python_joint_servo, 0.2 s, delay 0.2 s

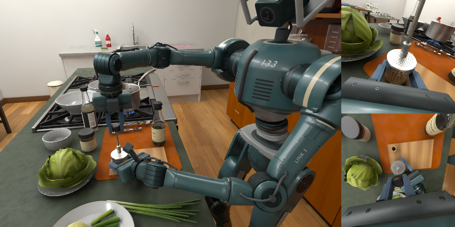R joints 95 12 -87 58 91 -96 -39, 578 -74 174, 1 -1 -100, -100 8 -1, 25. L joints 36 6 -37 70 -101 43 -57, 580 -81 33, 37 -87 -31, -92 -39 1, 55. Torso joints 461. Base. Camera 628 543 513, -33 -84 -44, -93 37 -1
right.servo_j([1.659, 0.207, -1.520, 1.012, 1.592, -1.679, -0.683])
right.gripper.move(0.025)
left.servo_j([0.624, 0.109, -0.639, 1.227, -1.771, 0.752, -0.990])
left.gripper.move(0.055)
torso.move(0.461)
base.move(0.000, 0.000, 0.000)

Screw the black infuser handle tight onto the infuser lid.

right.servo_j([1.653, 0.211, -1.520, 1.016, 1.595, -1.672, 0.179])
right.gripper.move(0.014)
left.servo_j([0.622, 0.108, -0.638, 1.225, -1.768, 0.749, -1.000])
left.gripper.move(0.040)
torso.move(0.462)
